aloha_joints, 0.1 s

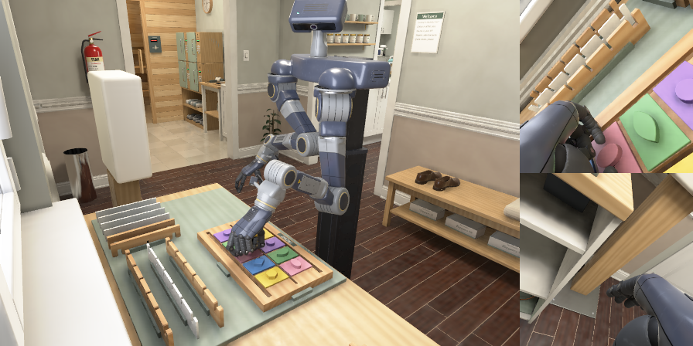R joints 84 -50 -3 122 36 -70 -94, 211 -240 786, 0 0 -100, 100 0 0, 96, tips 15 -12 123, 21 106 124, 4 106 125, -13 107 122, -28 104 102. L joints 67 15 -38 107 12 -83 -14, 427 407 899, -6 10 -99, -97 -23 4, 16, tips 17 -25 106, 17 -69 107, 6 -44 74, -10 -40 65, -22 -40 58. Torso joints 624. Base. Camera 656 1145 1448, -31 -87 -37, -94 33 1
[1.174, 0.262, -0.671, 1.871, 0.215, -1.454, -0.236, 0.17, 0.017, -0.025, 0.106, 0.017, -0.069, 0.107, 0.006, -0.044, 0.074, -0.010, -0.040, 0.065, -0.022, -0.040, 0.058, 1.468, -0.879, -0.056, 2.131, 0.636, -1.225, -1.645, 1.00, 0.015, -0.012, 0.123, 0.021, 0.106, 0.124, 0.004, 0.106, 0.125, -0.013, 0.107, 0.122, -0.028, 0.104, 0.102, 0.624, 0.000, 0.000, 0.000]

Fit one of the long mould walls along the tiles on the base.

[1.172, 0.270, -0.671, 1.880, 0.218, -1.468, -0.230, 0.17, 0.017, -0.024, 0.107, 0.017, -0.069, 0.107, 0.007, -0.044, 0.074, -0.010, -0.040, 0.066, -0.021, -0.039, 0.059, 1.468, -0.879, -0.056, 2.131, 0.636, -1.225, -1.644, 1.00, 0.015, -0.012, 0.123, 0.021, 0.106, 0.124, 0.004, 0.106, 0.125, -0.013, 0.107, 0.122, -0.028, 0.104, 0.102, 0.624, 0.000, 0.000, 0.000]
